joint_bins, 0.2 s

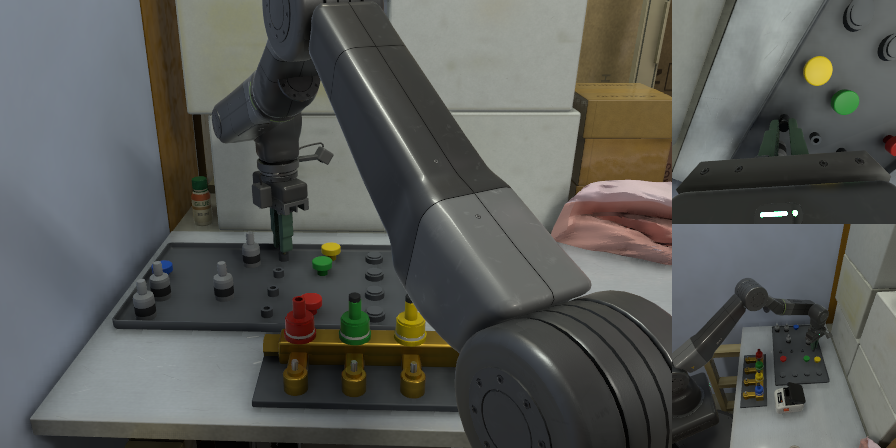R joints -8 66 46 0 68 83, 751 27 787, 0 -1 -100, -97 -26 1, 13. Torso joints 390. Base. Camera -186 249 1228, 87 -30 -39, -33 -94 -1

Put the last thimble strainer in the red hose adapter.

128 124 128 128 132 128 23 128 128 128 128
